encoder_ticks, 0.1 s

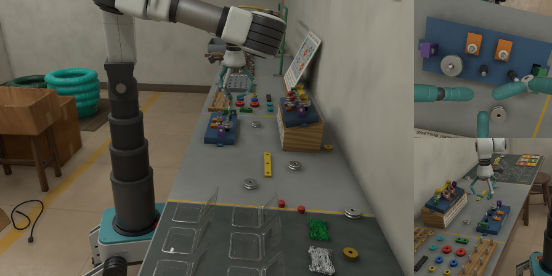R joints 75 24 -95 125 71 -89 47, 401 37 114, 0 0 -100, 57 82 0, 27, tips 0 -20 167, 17 9 167, -17 10 167. Torso joints 397. Base. Camera 102 -1157 544, 15 89 -42, 99 -16 0
2901,2318,966,3467,2856,1031,2580,27,0,-20,167,17,9,167,-17,10,167,397,0,0,2048

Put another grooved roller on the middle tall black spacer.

2901,2318,965,3468,2856,1032,2580,76,0,-53,192,45,26,192,-45,26,192,397,0,0,2048
